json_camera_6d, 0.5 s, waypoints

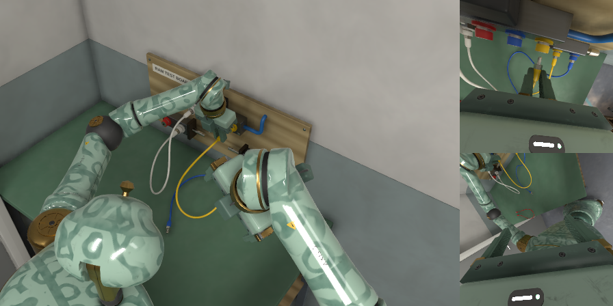R 1 89 793, -24 27 93, 55 83 -10, 110. L -28 -49 1360, 12 56 82, 81 42 -41, 12. Base. Camera 1943, 2 -71 -70
{"right": {"position": [0.001, 0.089, 0.793], "rotation": [0.802, -0.486, 0.348, 0.546, 0.832, -0.097], "gripper": 0.110}, "left": {"position": [-0.028, -0.049, 1.360], "rotation": [0.572, -0.714, 0.403, 0.811, 0.421, -0.406], "gripper": 0.012}, "base": [0.000, 0.000, 0.000]}

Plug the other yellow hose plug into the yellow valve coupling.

{"right": {"position": [0.001, 0.089, 0.792], "rotation": [0.802, -0.486, 0.348, 0.546, 0.832, -0.097], "gripper": 0.110}, "left": {"position": [-0.020, -0.056, 1.367], "rotation": [0.572, -0.716, 0.401, 0.811, 0.422, -0.405], "gripper": 0.000}, "base": [0.000, 0.000, 0.000]}
